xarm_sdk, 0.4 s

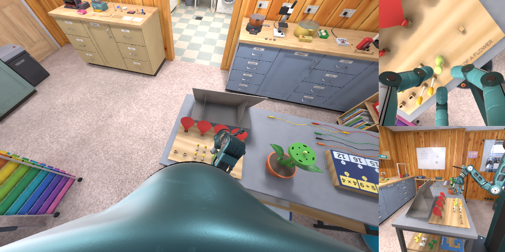R 376 -148 158, 7 -4 -100, -100 -2 -7, 31, tips 0 -24 152, 21 12 152, -20 12 152. Base. Camera 99 3 819, 53 2 -85, 3 -100 0
arm.set_servo_cartesian([375.6, -148.0, 157.7, -175.9, -2.6, -89.3])
arm.set_gripper_position(177)
arm.move_thumb(0.0, -23.6, 152.2)
arm.move_index(20.8, 12.0, 151.8)
arm.move_middle(-20.3, 11.7, 152.0)
base.move(0.0, 0.0, 0.0)

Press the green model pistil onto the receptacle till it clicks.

arm.set_servo_cartesian([377.8, -131.0, 138.0, -175.5, -2.6, -89.2])
arm.set_gripper_position(176)
arm.move_thumb(0.0, -23.3, 152.2)
arm.move_index(20.9, 11.9, 151.8)
arm.move_middle(-20.5, 11.7, 152.0)
